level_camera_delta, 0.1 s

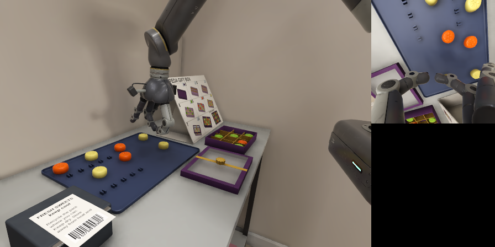R -83 228 653, -3 100 3, -62 -4 79, 10, tips 0 -20 158, 30 119 162, 0 13 160, -30 123 158. Base. Camera 1156, 2 29 96, 100 -6 0

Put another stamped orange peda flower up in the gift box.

R500500500500500499492t500504500i500506494m500495500r500502499 B500500500
